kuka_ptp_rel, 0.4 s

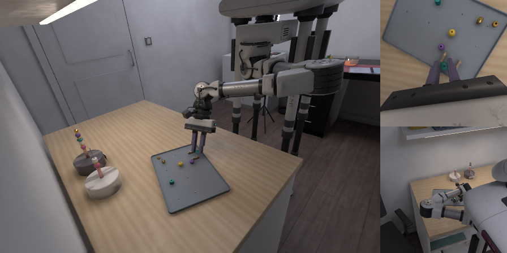R joints -64 96 97 138 118 82 -93, 657 1 38, 43 12 -90, 26 -96 -1, 20. Torso joints 583. Base. Camera 1066 414 458, -60 -64 -48, -69 71 -9

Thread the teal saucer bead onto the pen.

PTP_REL {A1 7.02, A2 3.14, A3 -7.53, A4 -10.68, A5 -8.63, A6 0.48, A7 8.12}
GRIP(0.0)
